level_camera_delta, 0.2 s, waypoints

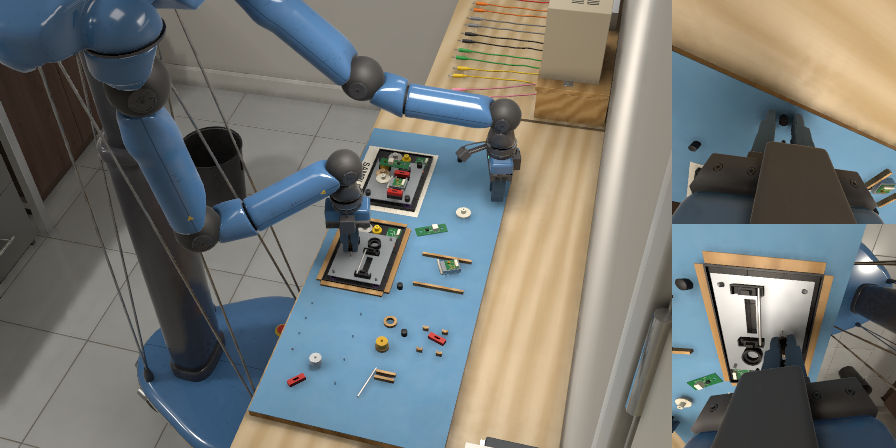R -57 1344 1315, 0 100 0, -100 0 4, 10. L 290 1366 1488, 0 100 0, -4 0 -100, 25. Base. Camera 1400, -5 70 72, 100 7 0

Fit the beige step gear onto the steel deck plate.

R500504500500500500497 L500500500 B500500500
